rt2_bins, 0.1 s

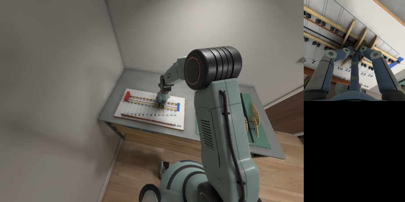R 478 234 44, 0 4 -100, -1 -100 -4, 0, tips 0 -10 146, 6 4 145, -5 4 145. Base. Camera 37 224 737, 53 11 -84, 20 -98 0

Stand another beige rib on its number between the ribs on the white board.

0 128 128 128 128 128 128 255 128 122 131 134 132 133 122 132 133 128 128 128
